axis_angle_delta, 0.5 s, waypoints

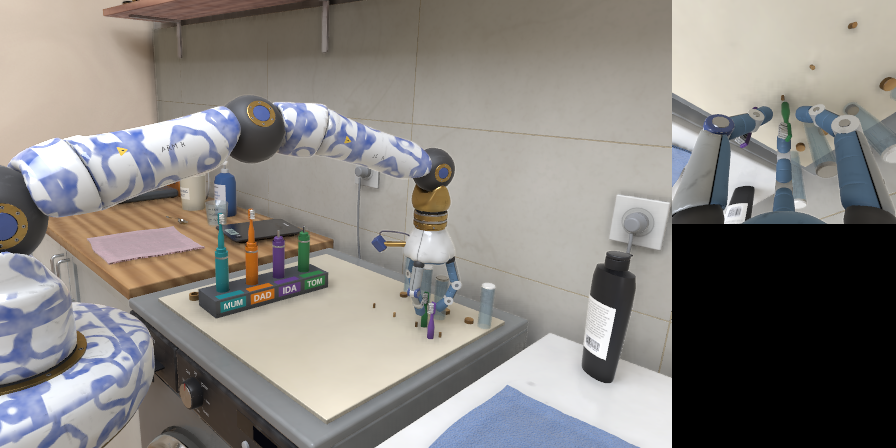R 698 -115 57, 4 -1 -100, 98 21 3, 32, tips 0 -24 147, 21 12 147, -21 12 147. Base. Camera -27 -634 441, 66 70 -26, 73 -68 3

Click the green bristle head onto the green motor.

position: 0.0 0.0 -1.9; rotation: -0.21 -0.97 0.12 0.1; gripper: 3.1; thumb: 0.0 -0.1 -0.1; index: 0.0 0.0 -0.1; middle: 0.0 0.0 0.0
base: 0.0 0.0 0.0
